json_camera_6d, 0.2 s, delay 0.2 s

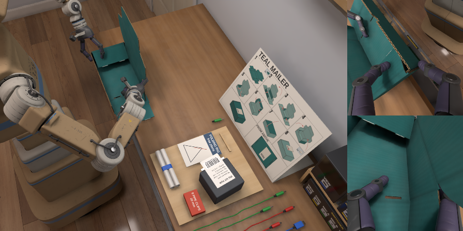R -172 -147 1459, -8 -46 89, 86 -47 -17, 65, tips 0 -41 146, 0 41 147. L -363 -272 1519, 34 84 42, -85 9 52, 53, tips 0 34 145, 0 -36 146. Base. Camera 1910, -1 -55 -84
{"right": {"position": [-0.172, -0.147, 1.459], "rotation": [-0.498, -0.753, -0.430, 0.864, -0.475, -0.169], "gripper": 0.065, "thumb": [0.000, -0.041, 0.146], "index": [0.000, 0.041, 0.147]}, "left": {"position": [-0.363, -0.272, 1.519], "rotation": [-0.400, 0.537, -0.743, -0.849, 0.088, 0.521], "gripper": 0.053, "thumb": [0.000, 0.034, 0.145], "index": [0.000, -0.036, 0.146]}, "base": [0.000, 0.000, 0.000]}

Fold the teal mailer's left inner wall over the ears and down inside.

{"right": {"position": [-0.173, -0.140, 1.468], "rotation": [-0.505, -0.755, -0.417, 0.860, -0.479, -0.175], "gripper": 0.073, "thumb": [0.000, -0.049, 0.147], "index": [0.000, 0.040, 0.147]}, "left": {"position": [-0.361, -0.281, 1.522], "rotation": [-0.522, 0.600, -0.606, -0.827, -0.185, 0.530], "gripper": 0.059, "thumb": [0.000, 0.039, 0.146], "index": [0.000, -0.038, 0.146]}, "base": [0.000, 0.000, 0.000]}
